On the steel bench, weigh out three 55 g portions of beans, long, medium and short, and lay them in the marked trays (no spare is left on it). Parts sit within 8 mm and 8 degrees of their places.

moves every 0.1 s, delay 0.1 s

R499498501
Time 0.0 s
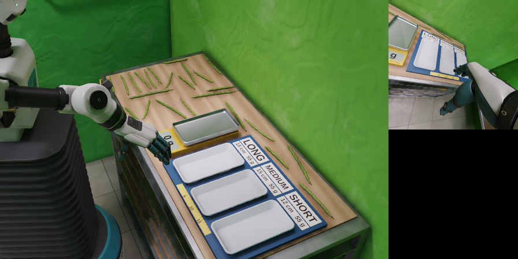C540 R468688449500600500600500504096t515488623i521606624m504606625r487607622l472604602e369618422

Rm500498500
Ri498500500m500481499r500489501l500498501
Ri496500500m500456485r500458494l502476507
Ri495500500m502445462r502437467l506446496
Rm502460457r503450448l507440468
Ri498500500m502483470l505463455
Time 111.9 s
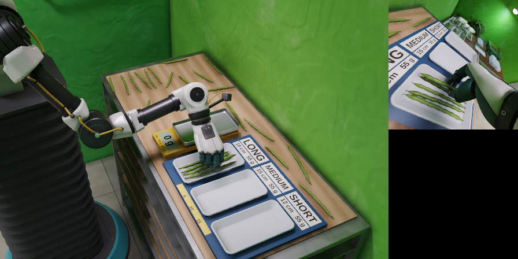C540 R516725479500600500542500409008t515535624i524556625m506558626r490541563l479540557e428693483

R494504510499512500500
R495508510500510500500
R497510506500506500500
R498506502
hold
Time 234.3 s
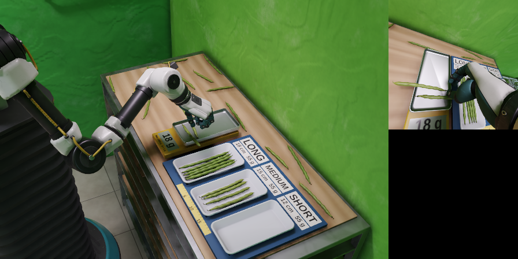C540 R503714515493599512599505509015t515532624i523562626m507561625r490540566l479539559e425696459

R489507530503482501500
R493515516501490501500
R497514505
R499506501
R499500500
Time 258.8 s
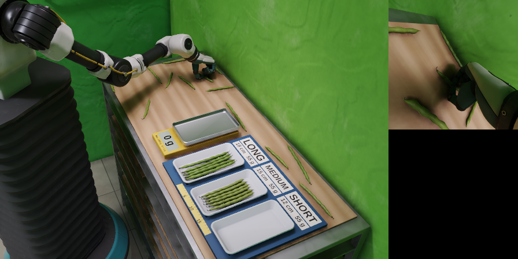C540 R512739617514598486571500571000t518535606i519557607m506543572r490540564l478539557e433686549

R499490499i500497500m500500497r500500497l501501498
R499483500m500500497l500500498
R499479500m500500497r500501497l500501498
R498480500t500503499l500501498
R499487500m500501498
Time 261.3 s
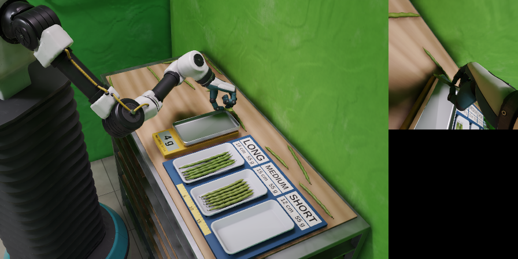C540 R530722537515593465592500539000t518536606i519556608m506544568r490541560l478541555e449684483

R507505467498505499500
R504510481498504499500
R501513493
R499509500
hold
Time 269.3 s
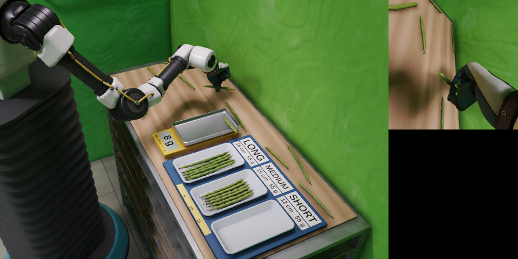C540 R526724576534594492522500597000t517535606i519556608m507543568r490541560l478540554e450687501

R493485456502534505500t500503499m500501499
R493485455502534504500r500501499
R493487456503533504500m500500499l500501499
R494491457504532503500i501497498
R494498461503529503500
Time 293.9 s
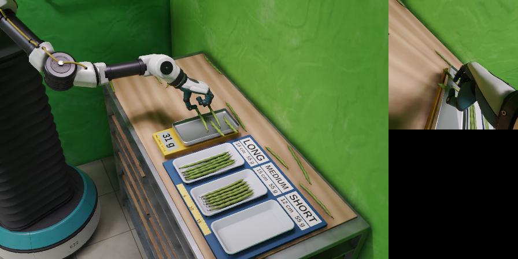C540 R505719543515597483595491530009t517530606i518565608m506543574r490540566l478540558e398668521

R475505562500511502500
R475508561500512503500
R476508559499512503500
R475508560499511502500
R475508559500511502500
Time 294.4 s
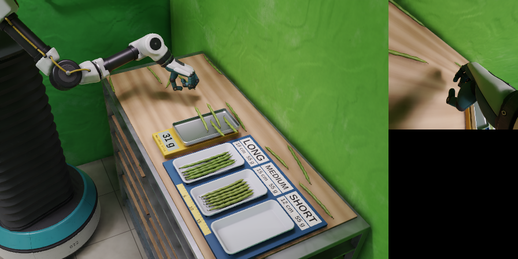C540 R492723575507598480599495509009t517530606i518565608m506543574r490540566l479539560e393686543

R476508557500511502500
R476508556500511502500
R479508549500510502500
R482509541500508502500
R487511529500506502500
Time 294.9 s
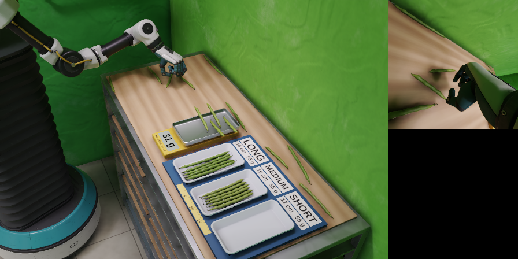C540 R479728604499598479599499489009t517530606i518565608m506543574r490540566l479539560e387692575

R491512517
R495507507500501500500
hold
R499498500
hold
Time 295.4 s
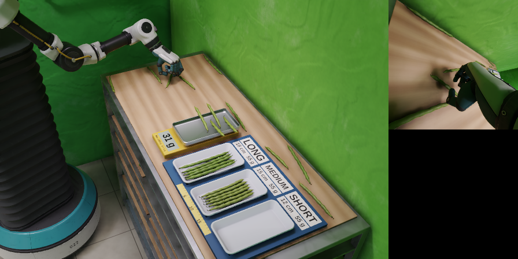C540 R476733611497598479599500485009t517530606i518565608m506543574r490540566l479539560e384692583

hold
hold
R499498500
R500498499
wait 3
R499505500
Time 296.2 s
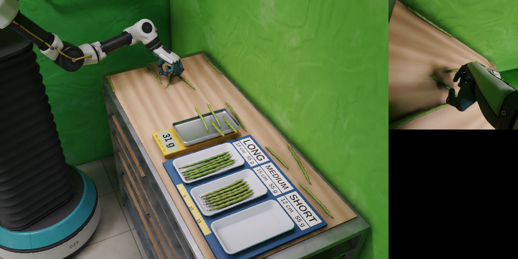C540 R477733611497598479599500485009t517530606i518565608m506543574r490540566l479539560e385692583

R499512500
R498513500
R498510500
hold
Ri500499500
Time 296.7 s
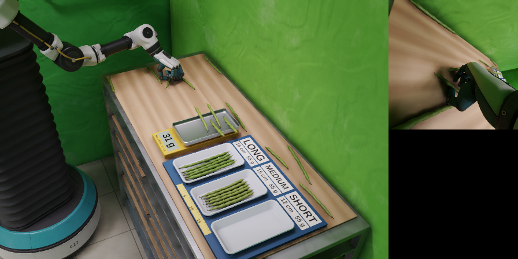C540 R477739611497598479599500485009t517530606i518564608m506543574r490540566l479539560e384692584

hold
Ri500499500
Rt500505500i500495500
hold
Ri501495500
Ri501495500
Rt500496500i501495500
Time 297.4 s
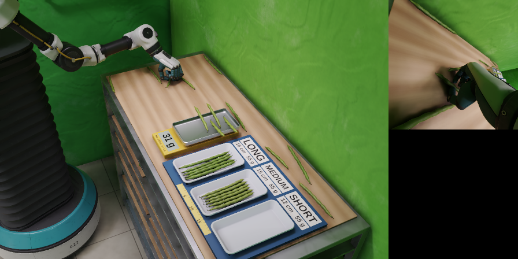C540 R477739611497598480599500485002t517534606i518560608m506543574r490540566l479539560e384692584

Ri500495500
R499500500i500495500
Ri500495500
Rt500501500i500499500
Rt500504499i500498499m500500499r500501498l500500499
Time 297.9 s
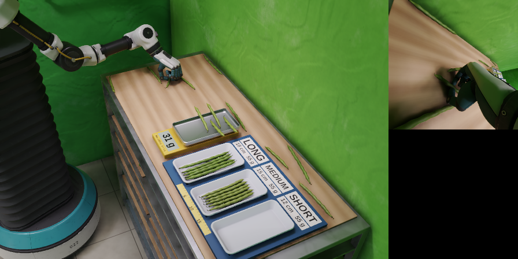C540 R477739611497598480599500485003t517531607i519554608m506543574r490540566l479539560e384692584

R497499500m500500497r500500497l500500497
R498493500t500503499i500497499r500500497
R498486500t500502499m500500497r500500497l500500498
R499479500m500500497r500500497l500500498
R499478500m500500497r500501498l500501498
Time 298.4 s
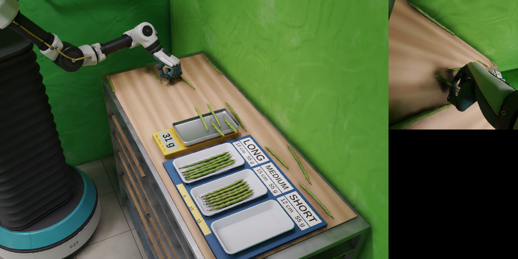C540 R477735611497598479599500485000t517534606i519554608m506543570r490540562l479540557e384692583

R499485500
Rr500501499
Ri501496498
hold
R500497497
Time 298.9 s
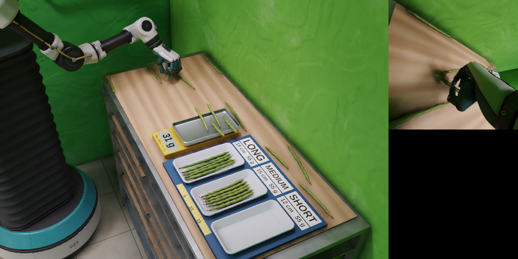C540 R477731611497598479599500485000t517534606i519554608m506543568r490541560l478541555e385691583

R505495483499498499500
R510492467498494499500
R514490454497492499500
R517488446496491499500
R518487443496490498500
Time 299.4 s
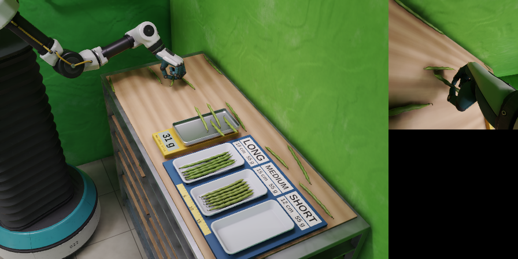C540 R482728595500597476600498494000t517534606i519554608m506543568r490541560l478541555e387692572

R518487445497490498500
R518487445497491498500
R519487443497491498500
R518487443497490497500
R518487443497490497500
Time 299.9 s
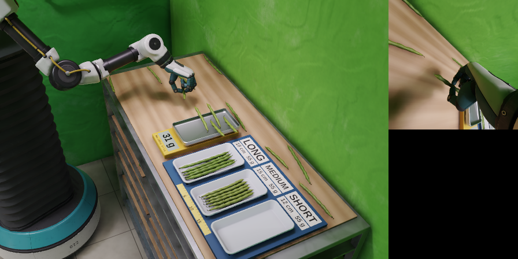C540 R494722564508595471599495512000t517534606i519554608m506543568r490541560l478541555e393686543

R518487443497491497500
R518487443497491497500
R518487443497490497500
R518488444497491497500
R517494447497491497500
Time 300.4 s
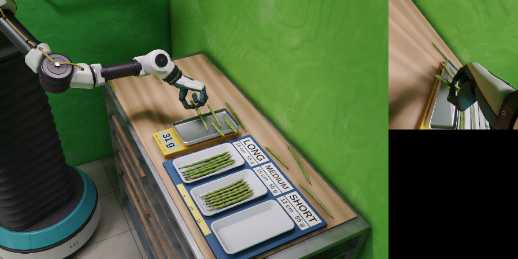C540 R506716530520592467594491532000t517534606i519554608m506543568r490541560l478541555e396664515

R515502453497492497500t500501500
R510515467498495498500m500501499
R504524484499498499500i500495497r499501499l500500499
R500525496
R498517501i501496498
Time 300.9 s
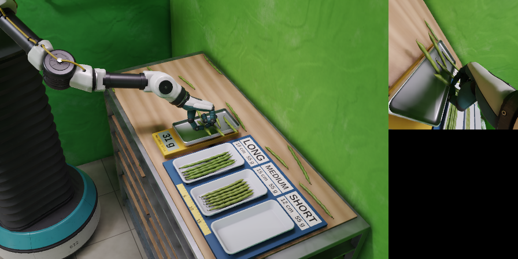C540 R512723514525591467591490540000t518534607i519554608m506544567r490542560l478541554e399665519

R498508502t500501499i501497498l501500500
Rm500500501
Rr500500501
R497498501500499500500
hold
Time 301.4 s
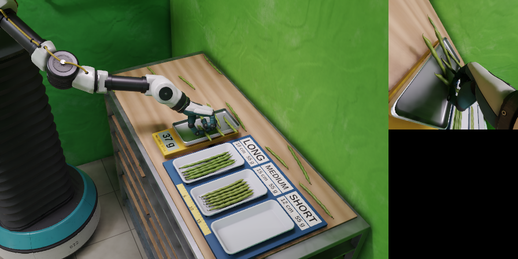C540 R512727514525591467591490541000t518534607i519554608m506544568r490542560l479541554e399668523

hold
hold
hold
hold
R496497502
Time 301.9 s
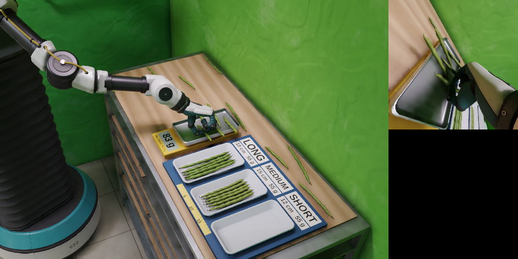C540 R512727514525591467591490541000t518534607i519554608m506544568r490542560l479541554e399668523

hold
hold
hold
Ri500498499
Rt501500500i500499500
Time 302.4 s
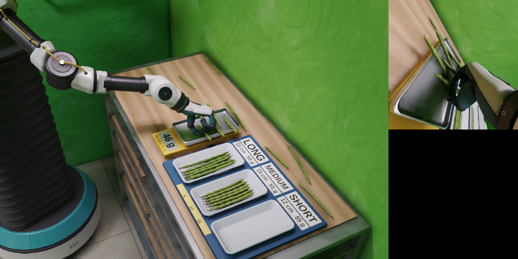C540 R511727515525591467591490541000t518534607i519554608m506544568r490542560l479541554e399668522

Rt500498500i500502500
Rt500495500i500504499
Rt499493500i499510499m500500502r500500501l500499501
Rt500496500m500499504r500500502l500499503
R498498501t500501500m500499505l500499504
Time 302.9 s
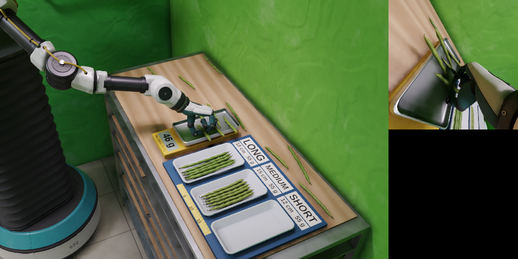C540 R511727515525591467591490541011t518527607i518563607m506544570r490542561l478540555e399668522

Ri499501500r500500502
R497491506m500500502r500500502
R495480514501499501500r500500502l501500501
R492477528503498502500m500500501l501500501
R489485547505497504500r500499501
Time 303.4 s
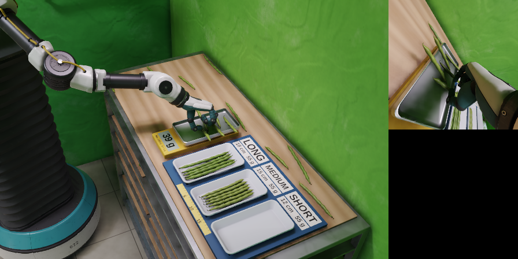C540 R511722519525592468590490542009t518530607i518564608m507543573r490542564l479539559e398666520

R488493559506496505500r500499501
R488497563507495506500
R488499563507495506500r500499501
R489499562506495505500
R489499562506495505500
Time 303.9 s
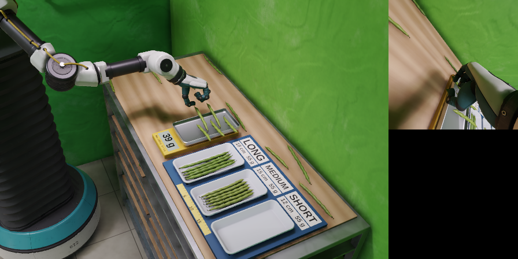C540 R505721551518597481588494548009t518530607i518564608m507543574r490540566l479539559e398670523

R488499562506496506500
R488499562506496506500
R488499563506496506500
R489500561506496506500
R489502559505496506500
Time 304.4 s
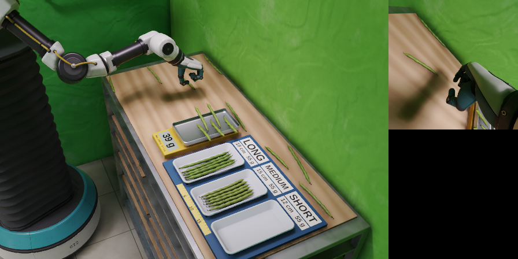C540 R498721585508599493584497554009t518530607i518564608m507543574r490540566l479539559e400680544

R490507553505496505500
R491515542504497504500
R494521527503498503500
R496523511
R498517502
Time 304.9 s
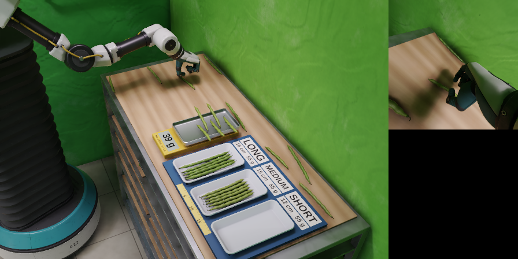C540 R494729608500600500581500559009t518530607i518564608m507543574r490540566l479539559e400682565

R498507499
hold
hold
hold
R499498500
R500498499
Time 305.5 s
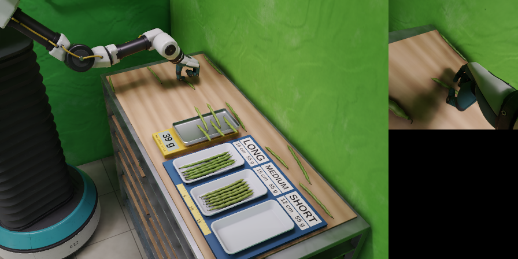C540 R494733607500600500581500559009t518530607i518564608m507543574r490540566l479539559e400682566

hold
hold
hold
R500505500
R501512500500499500500
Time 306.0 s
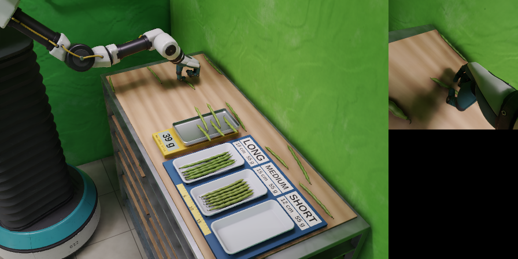C540 R495733607500600500581500559009t518530607i518564608m507543574r490540566l479539559e400682566

R501512501
R500508500
R498504500
hold
hold
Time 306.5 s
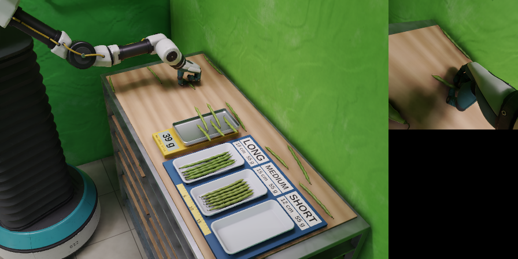C540 R495739607500600500580500559009t518530607i518564607m507543574r490540566l479539559e401681569

hold
Rt500505500i501495501
hold
Ri501495500
R498499499t500501500i500495500
Rt500496500i500495500
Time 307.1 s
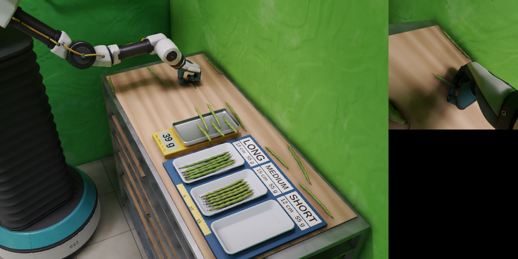C540 R495739607500600500581500559002t518534607i519559608m507543574r490540566l479539559e401681569

Rt500496500i500495500
Ri501495500
Rt500501499i500499499
Rt500504498i500498498m500500498r500501498l500500499
Rm500500497r500500497l500500497
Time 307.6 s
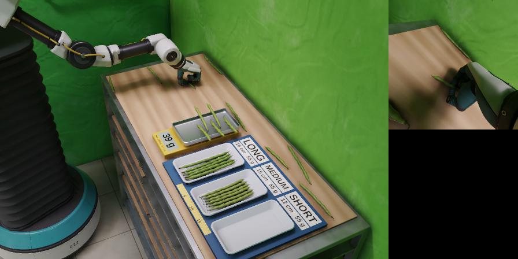C540 R496739607500600500581500559003t518531606i519554608m507543574r490540566l479539559e401681569

R498497500t500503499m500500497r500500497
R499491500t500502500m500500497r500500497l501500498
R499484500i500497499m500500497r500500497l501501498
R499479500m500500497l500501498
R498480500m500500497r500501498
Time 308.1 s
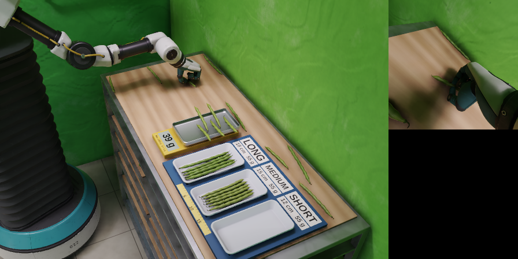C540 R496736607500600500581500559000t518534606i519555607m507543569r490540562l479540556e401681568

R498486500
hold
hold
hold
R499494485497502498500
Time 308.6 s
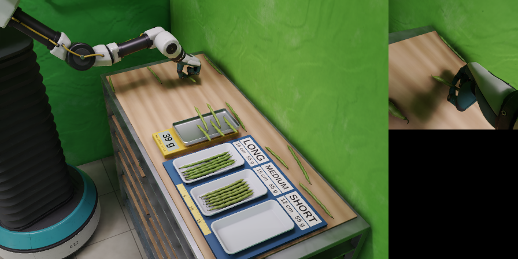C540 R495731607500600500581500559000t518534606i519554608m507543567r490541560l478540554e401681566

R499491467495505496500
R498489452493508495500
R498489443492509495500
R499488441493509496500
R500487441495508497500
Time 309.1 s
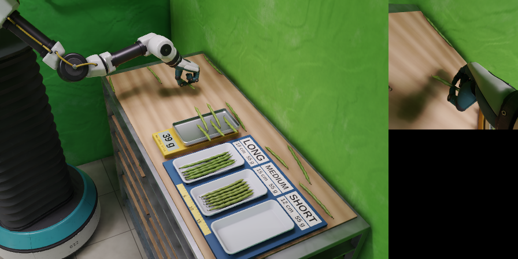C540 R496727581507599487588500548000t518534606i519554608m507543567r490541560l478540554e397683546

R500487439500507500500
R500488439505506503500
R500488441509504505500
R500489444513503506500
R500490447514503506500
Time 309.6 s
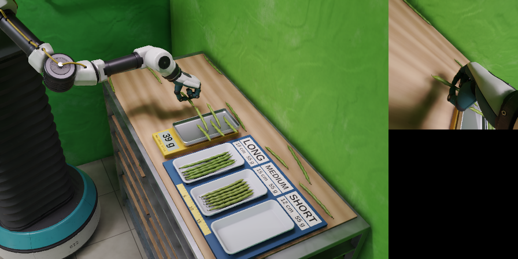C540 R497722552502600495592500540000t518534606i519554608m507543567r490541560l478540554e397669521

R500492451514503505500
R501498457513503505500
R500508467511502504500
R498517481508501503500
R497519494
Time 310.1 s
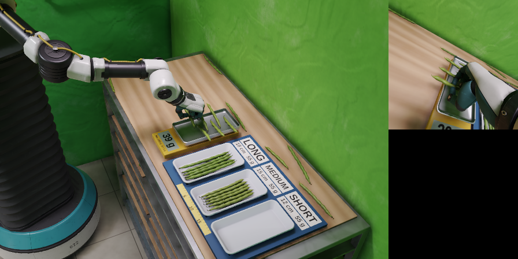C540 R498724529493598519594500535000t518534606i519554608m507543567r490541560l478540554e401656514

R497513501
R497505502
hold
hold
hold
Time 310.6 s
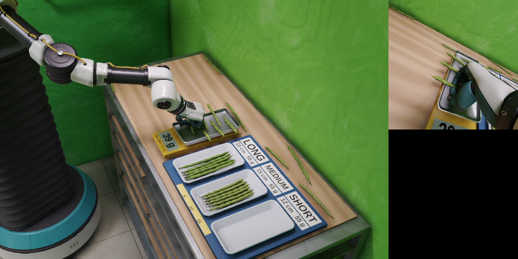C540 R497728529493598519594500535000t518534606i519554608m507543567r490541560l478540554e401659518

hold
hold
R497497503
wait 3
Rt500501499i500498499
Rt500501500i500499500
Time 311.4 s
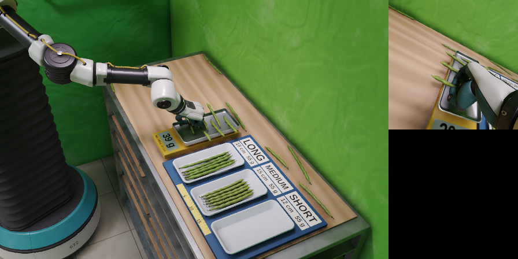C540 R497728529493598519594500535000t518534606i519554608m507543567r490541560l478540554e401659517

Rt500498500i500502500
Rt500495501i499504500
Rt500493501i499509499m500500502r500500501l500500501
Rt500496500r500499503l500499502
Rt500500499m500500506r500499505l501499504
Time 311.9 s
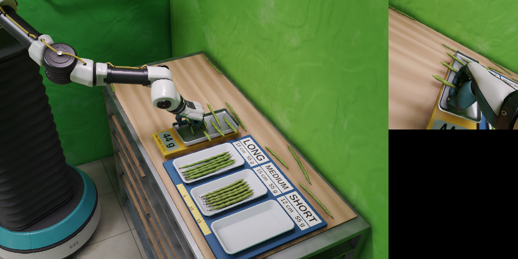C540 R497728529493598519594500535009t518528607i518561607m507543568r490541560l478540555e401659517

Rt500502499l501499503
R497491504m499500504
R496478509r500500502l500500501
R493473522499500502500m500500501l500500501
R488481543498500505500
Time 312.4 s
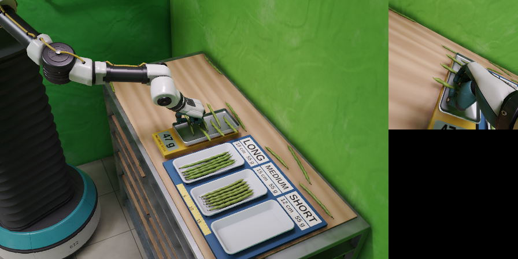C540 R497723532492598519594501535009t518530606i518564607m506543573r490540566l479539559e400654512

R485491557497501506500
R485497562497501506500
R484500562498501506500
R481502561498500506500
R475502557498500505500
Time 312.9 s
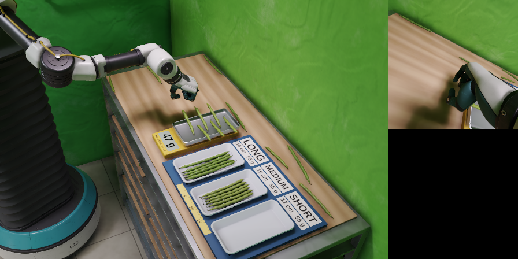C540 R490720559483597515593511534009t518530606i518564607m507543574r490540566l479539559e399663517

R466502552498500503500
R456502544499500500500
R448502535500500498500
R443503527501500497500
R440503523502500496500
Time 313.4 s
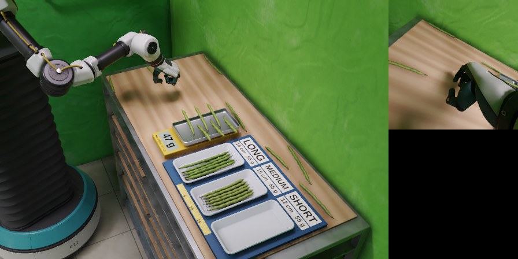C540 R467722586481597512593514533009t518530606i518564607m507543574r490540566l479539559e389677519

R440503520502500496500
R439503520501500496500
R440503520501500496500
R445503519501500496500
R449505517501500496500
